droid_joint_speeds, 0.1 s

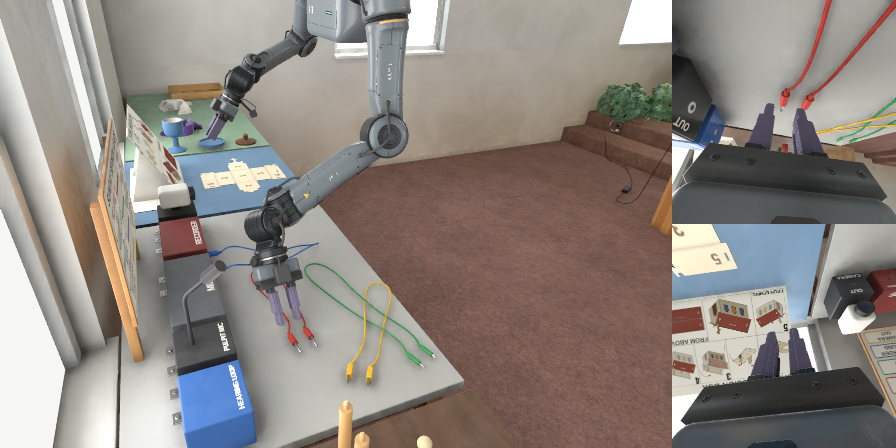R joints -23 50 -17 125 -15 -51 60, 376 -278 237, 57 6 -82, -9 100 1, 18. L joints -3 16 -11 69 48 -67 63, 344 485 54, -6 55 -84, -99 -11 0, 29. Torso joints 652. Base. Camera 534 1197 699, -34 -80 -49, -93 38 2

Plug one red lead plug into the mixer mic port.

[0.00, 0.00, 0.00, 0.00, 0.00, 0.00, 0.00, 0.81, 0.04, -0.06, 0.09, -0.15, -0.12, 0.13, 0.05, 0.69, 0.000, 0.000, 0.000, 0.00]
